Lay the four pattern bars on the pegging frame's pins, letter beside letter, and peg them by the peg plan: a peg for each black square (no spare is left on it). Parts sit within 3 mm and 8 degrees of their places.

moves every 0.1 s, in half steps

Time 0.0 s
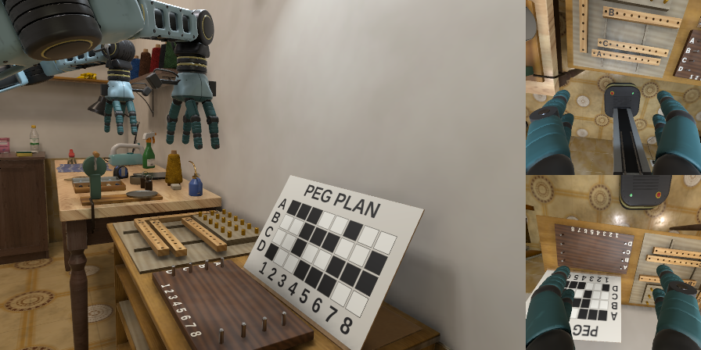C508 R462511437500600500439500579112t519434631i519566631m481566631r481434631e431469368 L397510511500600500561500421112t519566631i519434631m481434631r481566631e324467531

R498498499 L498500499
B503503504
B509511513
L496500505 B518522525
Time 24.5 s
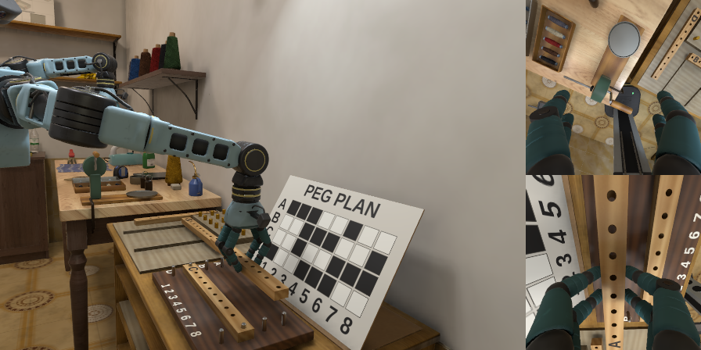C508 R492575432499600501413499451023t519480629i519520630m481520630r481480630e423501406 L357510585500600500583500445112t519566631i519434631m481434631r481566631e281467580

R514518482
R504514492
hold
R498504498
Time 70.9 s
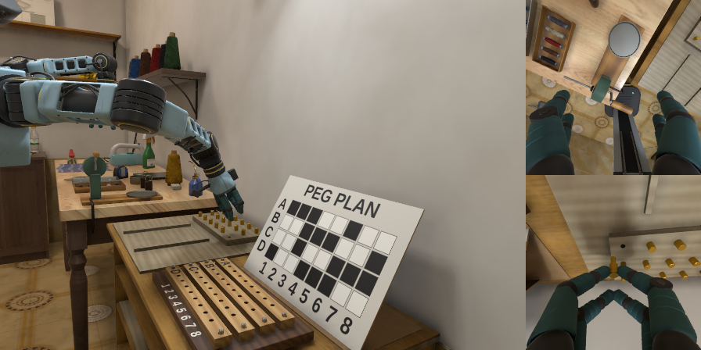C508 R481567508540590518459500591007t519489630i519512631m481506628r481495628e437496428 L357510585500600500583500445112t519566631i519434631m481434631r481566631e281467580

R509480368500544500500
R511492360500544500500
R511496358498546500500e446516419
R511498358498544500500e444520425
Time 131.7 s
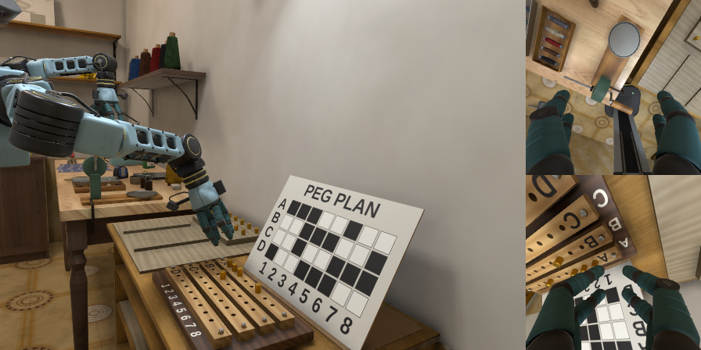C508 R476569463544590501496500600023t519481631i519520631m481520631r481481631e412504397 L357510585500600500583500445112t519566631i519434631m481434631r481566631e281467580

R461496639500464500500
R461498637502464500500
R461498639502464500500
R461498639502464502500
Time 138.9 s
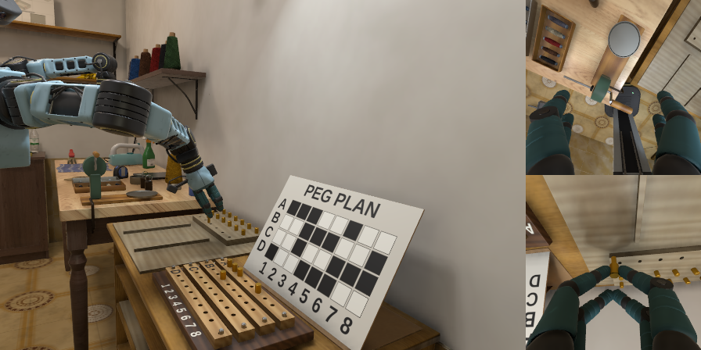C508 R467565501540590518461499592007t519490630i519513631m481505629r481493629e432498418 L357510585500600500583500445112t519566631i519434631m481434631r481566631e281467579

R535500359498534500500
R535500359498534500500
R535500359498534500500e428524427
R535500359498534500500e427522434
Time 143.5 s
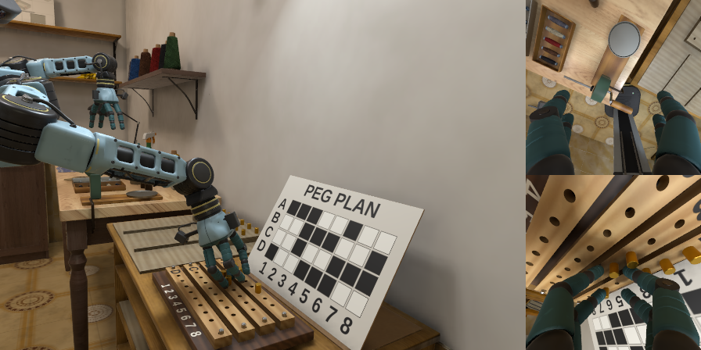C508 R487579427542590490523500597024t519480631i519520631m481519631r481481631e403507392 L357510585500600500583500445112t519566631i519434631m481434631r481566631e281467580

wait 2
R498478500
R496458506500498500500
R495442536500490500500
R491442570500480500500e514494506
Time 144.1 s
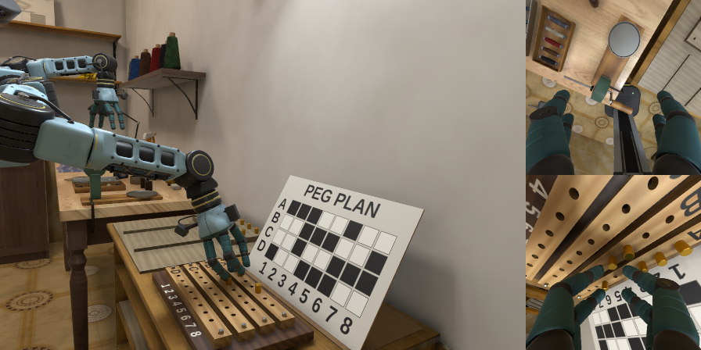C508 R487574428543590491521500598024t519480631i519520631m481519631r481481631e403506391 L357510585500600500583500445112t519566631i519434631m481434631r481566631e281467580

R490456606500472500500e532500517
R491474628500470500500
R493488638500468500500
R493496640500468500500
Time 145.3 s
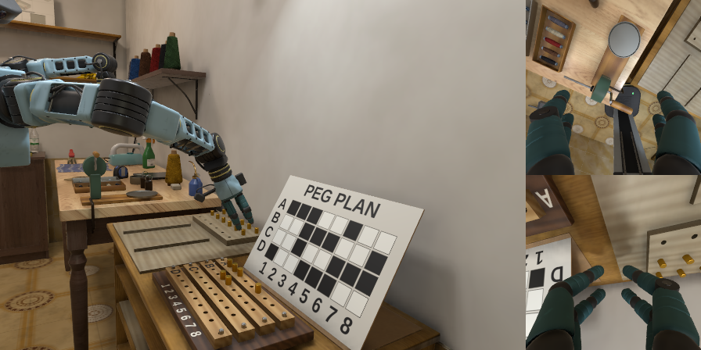C508 R488569496541590513469500595023t519480631i519520631m481519631r481481631e434496422 L357510585500600500583500445112t519566631i519434631m481434631r481566631e281467580

R513504636502468498500
R511512626502470498500
R508522598502476500500
R505528566502482500500
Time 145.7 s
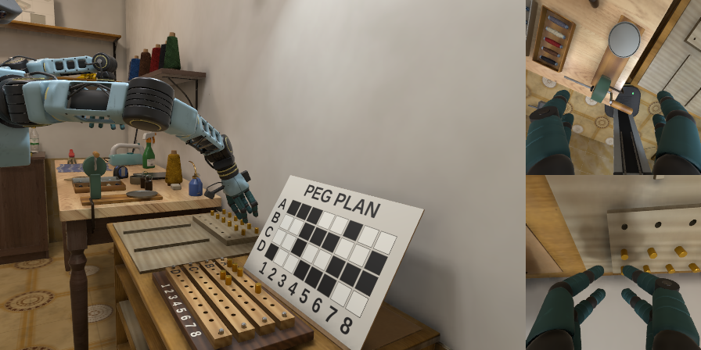C508 R490571517538590520453500589023t519480631i519520631m481519631r481481631e440494440 L357510585500600500583500445112t519566631i519434631m481434631r481566631e281467580

R503526534
R502522512502494498500
R500514500
R498508500
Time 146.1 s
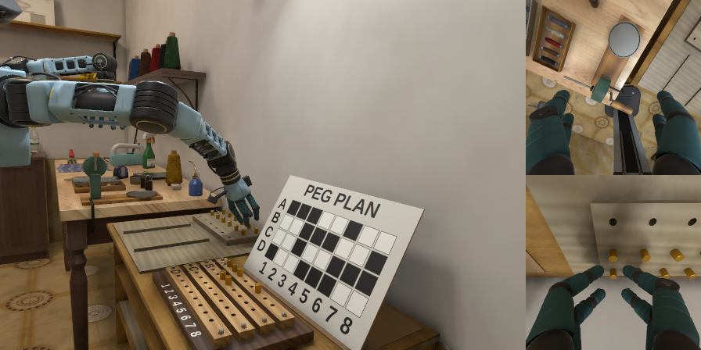C508 R491575521538590522449500586023t519480631i519520631m481519631r481481631e441495445 L357510585500600500583500445112t519566631i519434631m481434631r481566631e281467580

hold
hold
hold
R498498498
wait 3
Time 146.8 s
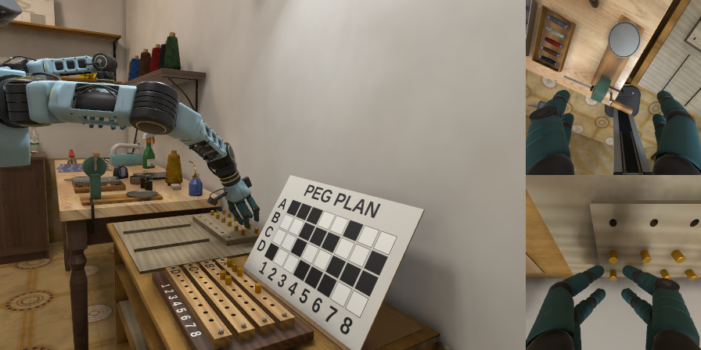C508 R491576521538590523449500586023t519480631i519520631m481519631r481481631e441496445 L357510585500600500583500445112t519566631i519434631m481434631r481566631e281467580

R496510498
R496520496
R496528496
R498526496
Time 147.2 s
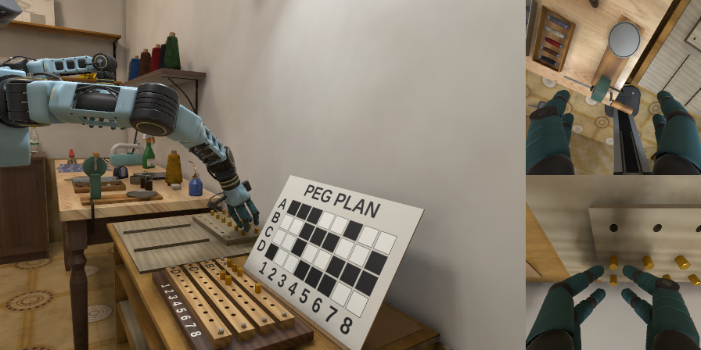C508 R491580521538590522449500586023t519480631i519520631m481519631r481481631e441497445 L357510585500600500583500445112t519566631i519434631m481434631r481566631e281467580

R498522498
R496516498
R496508500
hold
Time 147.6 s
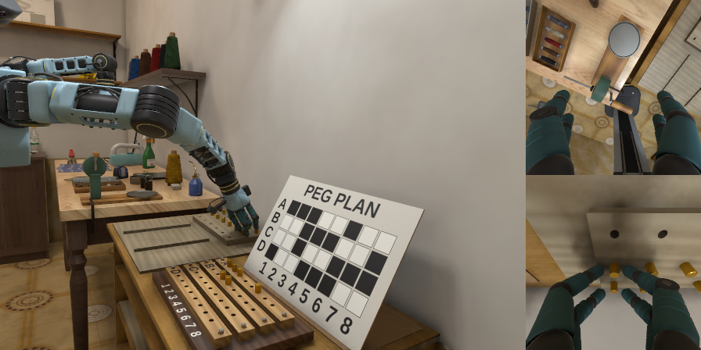C508 R491582521538590522449500586023t519480631i519520631m481519631r481481631e441498446 L357510585500600500583500445112t519566631i519434631m481434631r481566631e281467580

hold
Rt500505500i500495500m500495500r500505500
hold
Rt500505500i500494500r500505500
Rt500505500i500494500m500495500r500505500
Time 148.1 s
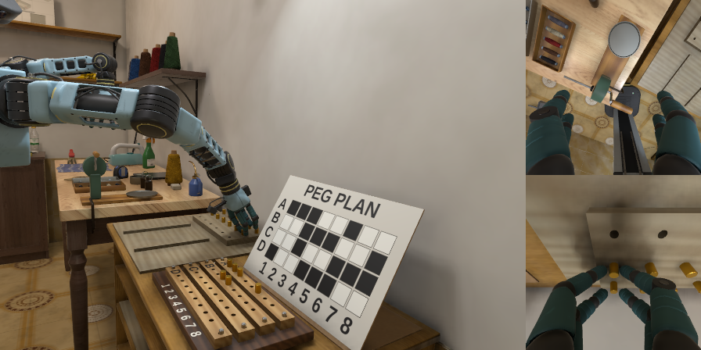C508 R491582521538590522449500586014t519485631i519516631m481515631r481485631e441498446 L357510585500600500583500445112t519566631i519434631m481434631r481566631e281467580

Rt500505500i500495500m500495500r500505500
Rt500501500i500498500m500499500r500501500
Rt500504497i500492496m500494497r500506497
Rt500509496i500484493m500488494r500513494
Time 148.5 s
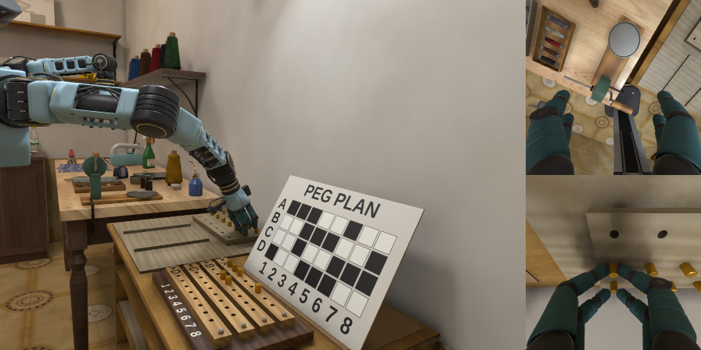C508 R490582521538590523449500586010t519487631i519513632m481511631r481489631e441498446 L357510585500600500583500445112t519566631i519434631m481434631r481566631e281467580

Rt500512495i500481491m500484492r500516492
Ri500482491
Rt500512495i500481491m500488494r500512494
hold
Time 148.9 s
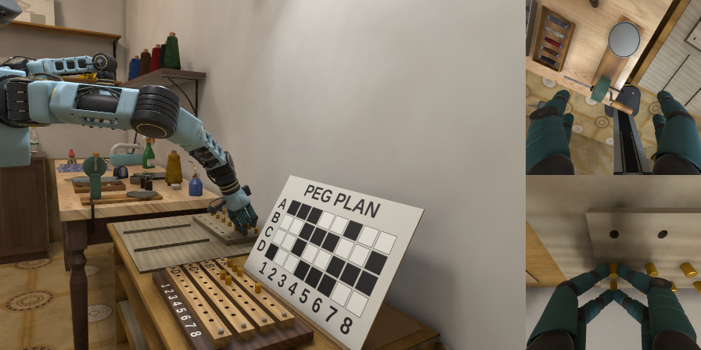C508 R491582521538590523449500586007t519488630i519512631m481506628r481495628e441498446 L357510585500600500583500445112t519566631i519434631m481434631r481566631e281467580

hold
R498488498
R498474498e502488500
R498456498
R496442496500502500500
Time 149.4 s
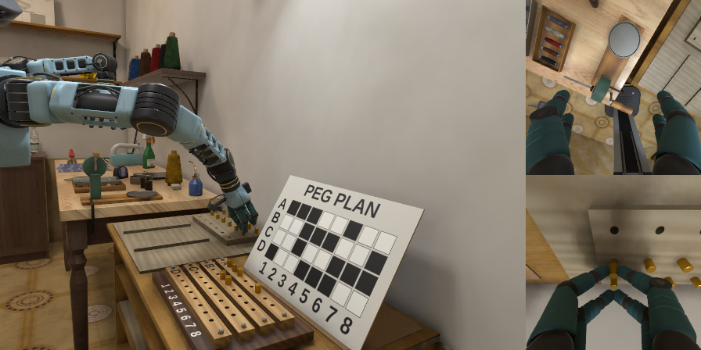C508 R491579521538590523449500586007t519488630i519512631m481506628r481495628e441496445 L357510585500600500583500445112t519566631i519434631m481434631r481566631e281467580

R496426476500510500500
R493420450500518500500
R490434414500524500500
R488456386500528500500
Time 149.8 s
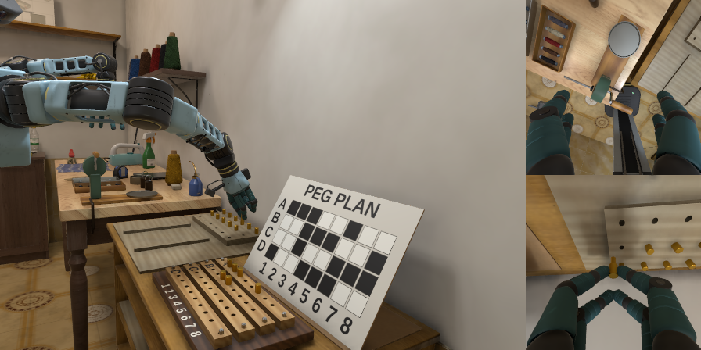C508 R490569516539590520454500589007t519488630i519512631m481506628r481495628e439494436 L357510585500600500583500445112t519566631i519434631m481434631r481566631e281467580

R487478368498530500500
R487490362498530500500
R489496360498530500500
R489498360500532500500
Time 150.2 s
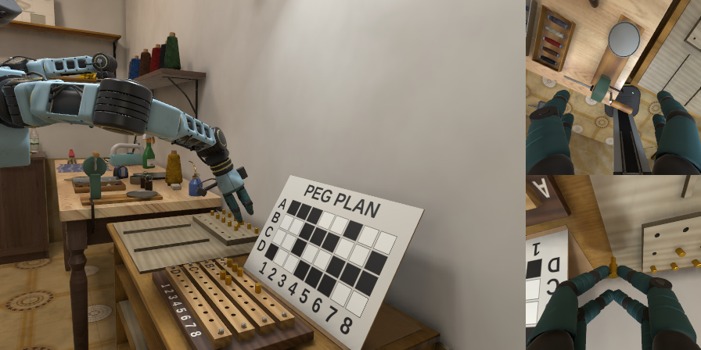C508 R488565492542590513471500596007t519488630i519512631m481506628r481495628e432497418 L357510585500600500583500445112t519566631i519434631m481434631r481566631e281467580

R491500358500532500500e434528411
R493500358498532502500e430530417
R495500358498530502500
R497500360498530500500
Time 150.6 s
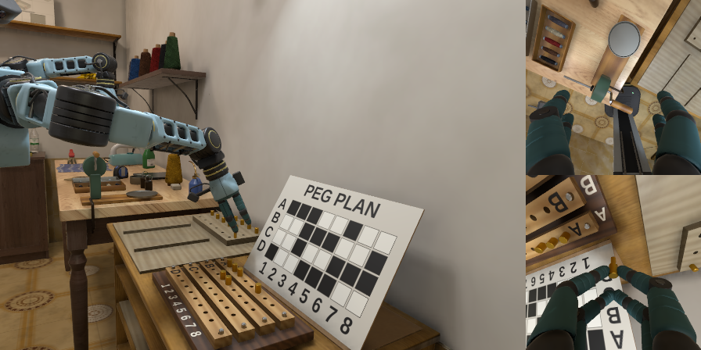C508 R488565472544590506487499599007t519488630i519512631m481506628r481495628e421502404 L356510585500600500583500445112t519566631i519434631m481434631r481566631e281467580

R501500358498530500500
R503500358498532500500e433514451
R507500358500532500500e437514459
R509500360500532500500e443512467
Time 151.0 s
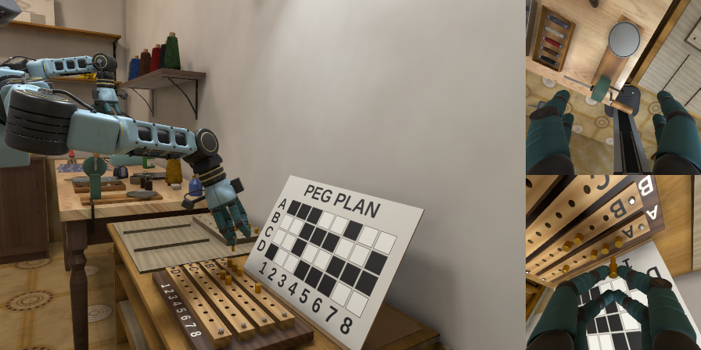C508 R488565445544590498506499600007t519488630i519512631m481506628r481495628e409504395 L356510585500600500583500445112t519566631i519434631m481434631r481566631e281467580

R509506366498530500500e453508475
R507512378498528500500e462506481
R506522408498522498500
R503528440498516498500
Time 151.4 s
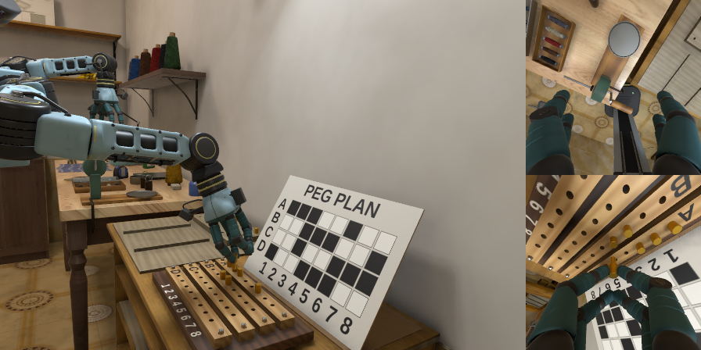C508 R490567425542590491522500598007t519488630i519512631m481506628r481495628e402506391 L357510585500600500583500445112t519566631i519434631m481434631r481566631e281467580

R499528468
R498524488
R498516496
R498508500500500500500
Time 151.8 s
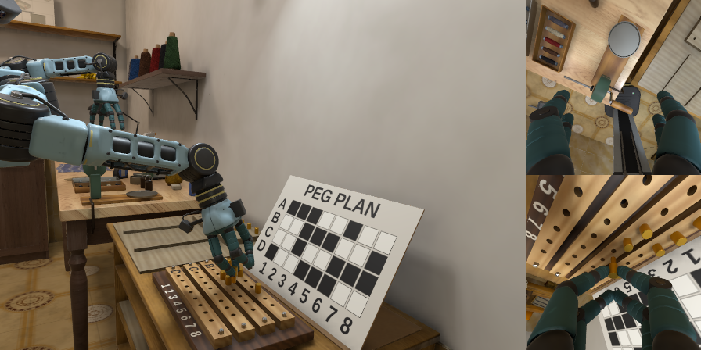C508 R491572421543590489525500597007t519488630i519512631m481506628r481495628e402506391 L357510585500600500583500445112t519566631i519434631m481434631r481566631e281467580

hold
R496500500
hold
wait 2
R498500500
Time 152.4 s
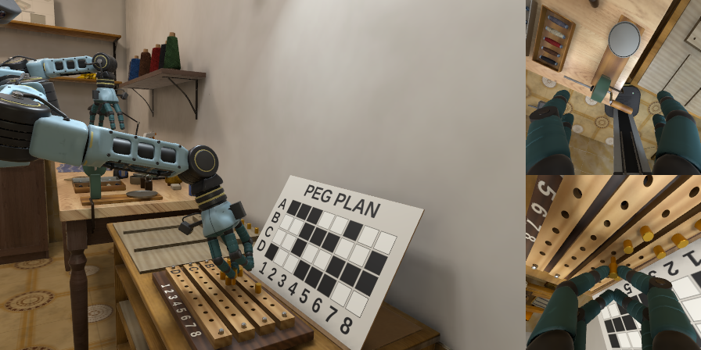C508 R491572421542590489525500597007t519488630i519512631m481506628r481495628e402506391 L357510585500600500583500445112t519566631i519434631m481434631r481566631e281467580

R498504500
R498508500
R498510500
R498510500
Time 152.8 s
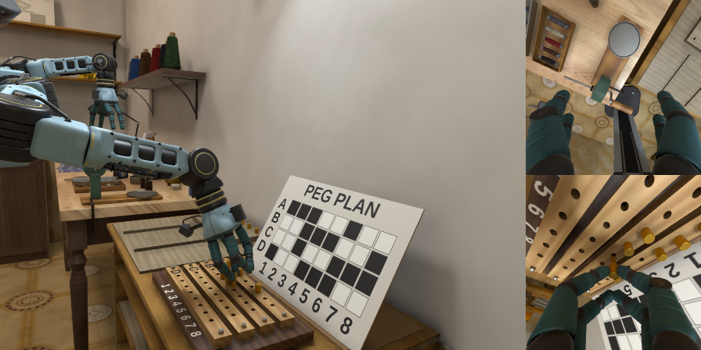C508 R491574421542590489525500597007t519488630i519512631m481506628r481495628e402506391 L357510585500600500583500445112t519566631i519434631m481434631r481566631e281467580

R498512500
R498512500
R498512500
R498512500
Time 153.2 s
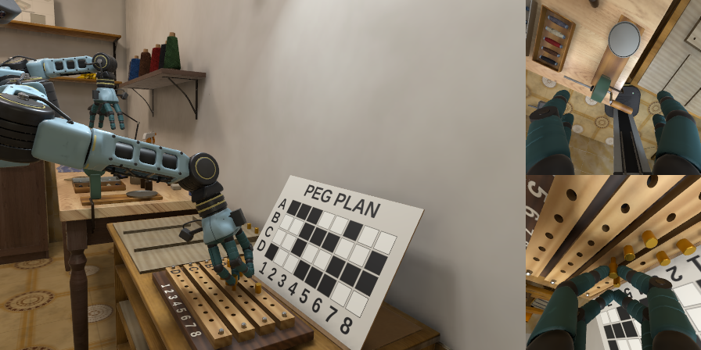C508 R491576421542590489526500597007t519488630i519512631m481506628r481495628e403506391 L357510585500600500583500445112t519566631i519434631m481434631r481566631e281467580

R496512500
R496512500
R496512500
R498510500t500506498i500490496m500494498r500506498
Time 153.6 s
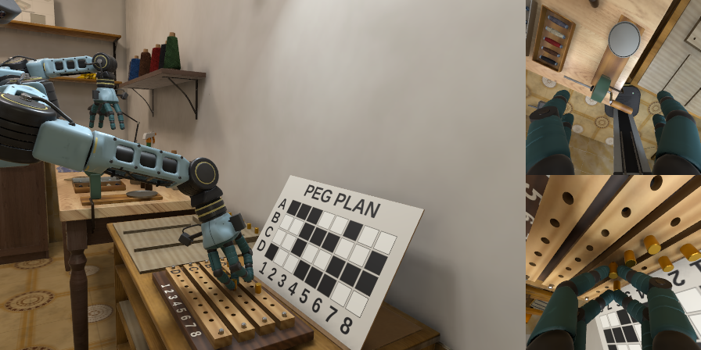C508 R491579421542590489526500597007t519488630i519512631m481506628r481495628e403506391 L357510585500600500583500445112t519566631i519434631m481434631r481566631e281467580

Rt500501500i500501500m500501500r500501500
Rt500498500i500502500m500502500r500498500
Rt500496500i500504500m500504500r500496500
Rt500493500i500506500m500507501r500492501
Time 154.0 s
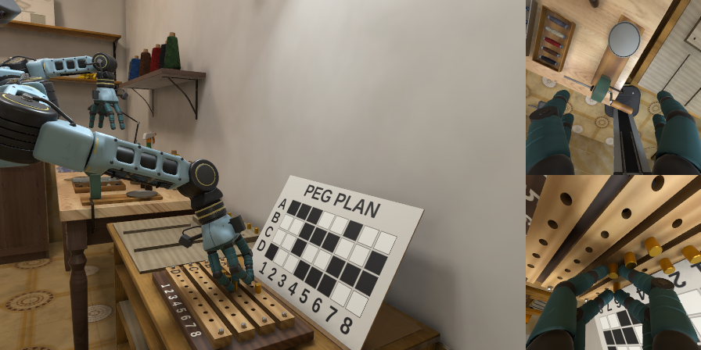C508 R491579421542590489525500597013t519485631i519515631m481509628r481492629e403506392 L356510585500600500583500445112t519566631i519434631m481434631r481566631e281467580

Rt500494500i500506500m500509502r500490502
Rm500508502r500491502
Rt500499500i500504500m500506501
Ri500501500m500504501r500496501
hold
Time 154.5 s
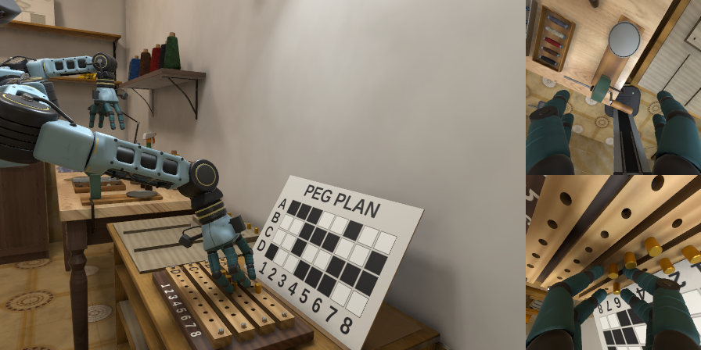C508 R491579421542590489525500597024t519480631i519520631m481518630r481483631e403506392 L357510585500600500583500445112t519566631i519434631m481434631r481566631e281467580

hold
R498480498e494504498
R496460504500498500500r500499500e492502496
R495444530500490500500
R493440564500482500500
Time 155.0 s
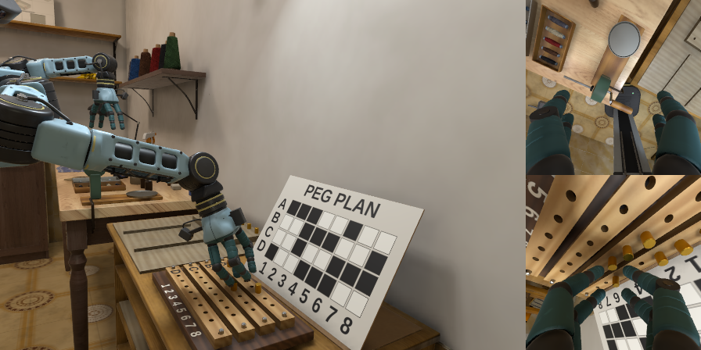C508 R490575422542590489524500597023t519480631i519520631m481519631r481481631e402506391 L357510585500600500583500445112t519566631i519434631m481434631r481566631e281467580

R492454596500476500500
R492472618500472500500
R491488630500470500500e551494529
R491494634500470500500e557498537
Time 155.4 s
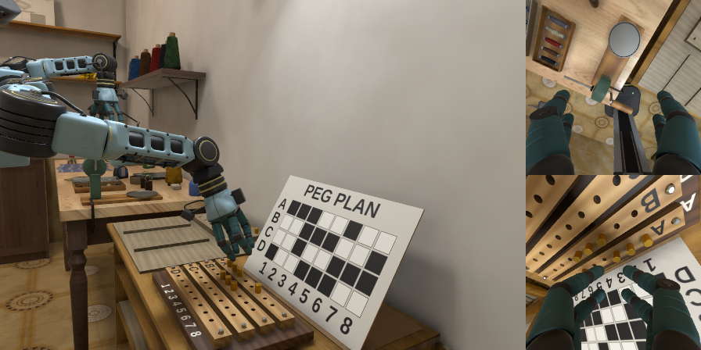C508 R490569440544590495509501600023t519480631i519520631m481519631r481480631e408504394 L357510585500600500583500445112t519566631i519434631m481434631r481566631e281467580

R491496634502470500500
R491496634502470500500
R489498636502470500500
R489498636502470500500
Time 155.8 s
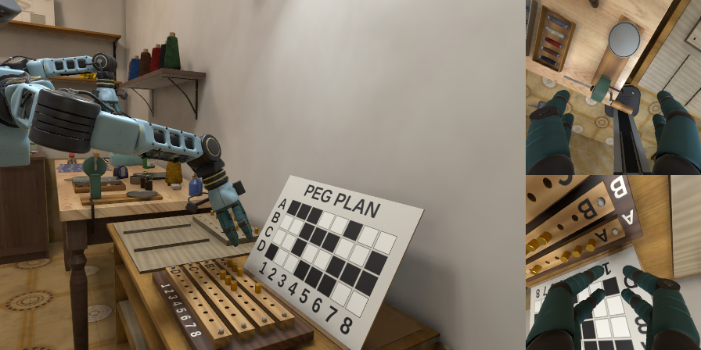C508 R489569460544590502494500600023t519480631i519520631m481519631r481480631e419503402 L357510585500600500583500445112t519566631i519434631m481434631r481566631e281467580

R489498634500470500500
R489496634502468500500
R489496634502468500500
R489498634502468500500
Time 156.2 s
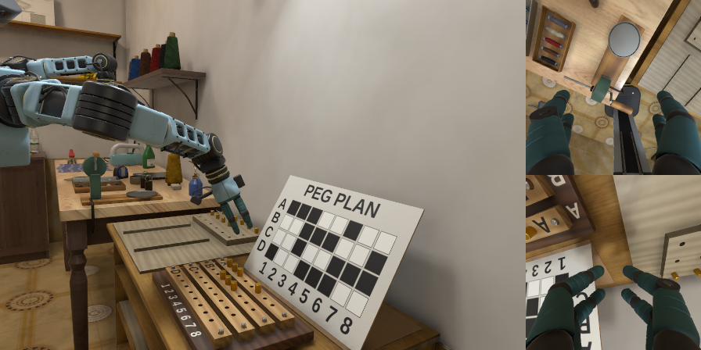C508 R487569486542590511475500597023t519481631i519520631m481519631r481480631e430498414 L357510585500600500583500445112t519566631i519434631m481434631r481566631e281467580

R489498634500470500500
R491498636500470500500
R491498636502470500500
R491500634502470500500e530480611
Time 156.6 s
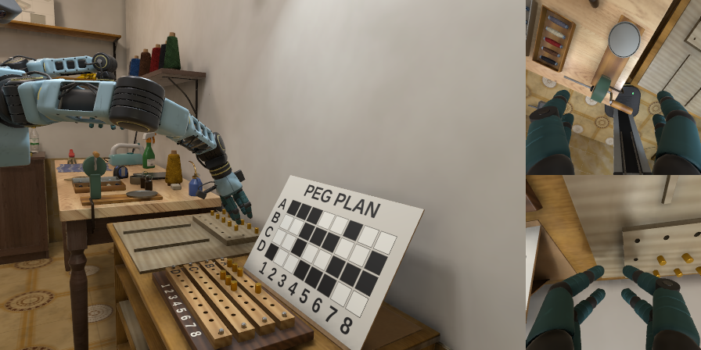C508 R486569508540590517459501591023t519481631i519520631m481519631r481480631e438494431 L357510585500600500583500445112t519566631i519434631m481434631r481566631e281467580

R491504628502470500500e522482610
R490512616502472498500
R492520588502478498500
R495526558502484498500
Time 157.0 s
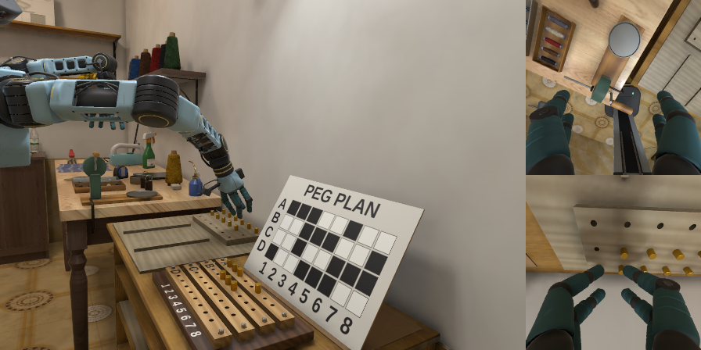C508 R485571529536590524445500583023t519481631i519520631m481519631r481480631e441492448 L357510585500600500583500445112t519566631i519434631m481434631r481566631e281467580

R497526530
R498522512
R498516502500498500500
R498510498
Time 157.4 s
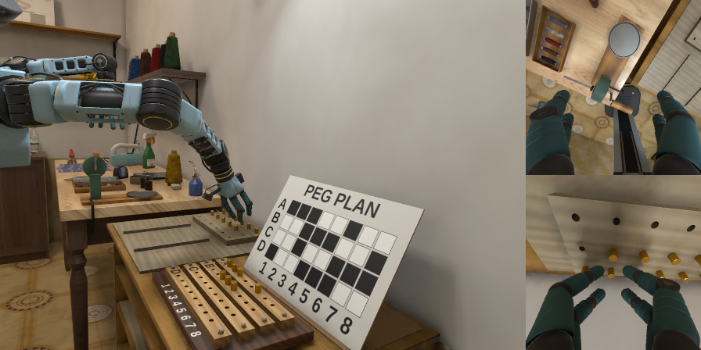C508 R484575532536590526442500581023t519481631i519520631m481519631r481480631e441494452 L357510585500600500583500445112t519566631i519434631m481434631r481566631e281467580

hold
hold
hold
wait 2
R496508500
